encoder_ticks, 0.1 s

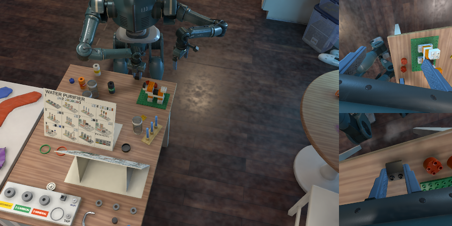R joints 74 13 -105 115 -112 81 -59, 283 9 38, 0 0 -100, 26 97 0, 31. L joints 72 68 -57 127 95 -107 -66, 347 277 242, 0 0 -100, 83 -56 0, 110. Torso joints 376. Base. Camera 1680 146 1567, -58 4 -81, 1 100 4
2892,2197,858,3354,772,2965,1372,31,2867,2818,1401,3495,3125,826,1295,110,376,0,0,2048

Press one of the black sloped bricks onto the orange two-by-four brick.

2920,2215,922,3374,826,3015,1510,0,2867,2818,1401,3495,3125,826,1295,110,376,0,0,2048
